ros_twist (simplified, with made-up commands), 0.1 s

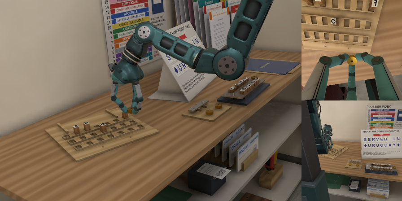R 495 132 107, 1 1 -100, -71 -71 -1, 21, tips 0 -18 152, 17 10 152, -18 10 152. Base. Camera -237 947 519, 59 -74 -34, -80 -60 -8

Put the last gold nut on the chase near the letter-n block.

twist: {linear: {x: -0.074, y: -0.230, z: -0.006}, angular: {x: 0.00, y: 0.00, z: 0.00}}
gripper: {position: 0.006}
thumb: {thumb_x: 0.000, thumb_y: 0.000, thumb_z: 0.000}
index: {index_x: 0.000, index_y: 0.000, index_z: 0.000}
middle: {middle_x: 0.000, middle_y: 0.000, middle_z: 0.000}
cmd_vel: {linear: {x: 0.000, y: 0.000}, angular: {z: 0.00}}
